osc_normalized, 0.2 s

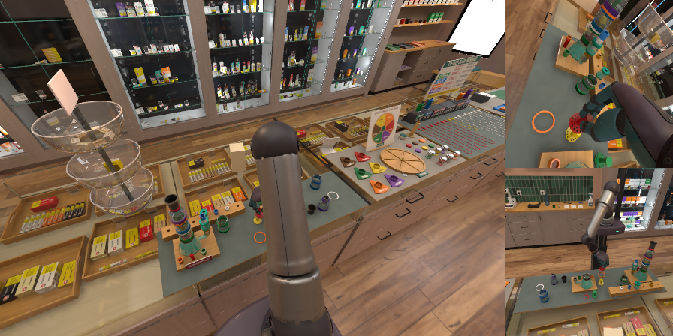R 487 -130 152, 0 0 -100, 38 93 0, 4, tips 15 37 124, 24 55 126, 6 58 125, -10 41 57, -22 41 51. Base. Camera 19 119 866, 68 -31 -66, -41 -91 0

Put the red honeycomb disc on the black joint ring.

[0.106, -0.270, 0.069, 0.003, -0.001, -0.068, 1.00, 0.000, 0.000, 0.000, 0.003, -0.008, -0.006, 0.000, 0.000, 0.000, 0.001, 0.006, -0.007, 0.000, 0.000, 0.000, 0.000, 0.000, 0.000]
